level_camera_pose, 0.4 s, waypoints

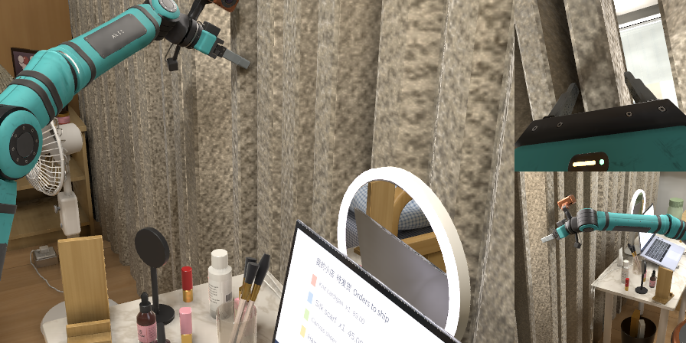R -51 365 1634, 78 52 35, -41 1 91, 84. Camera 1545, 0 37 93, 100 0 0
R487591659578552535459501591084

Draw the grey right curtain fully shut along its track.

R482591670578551536458500591078
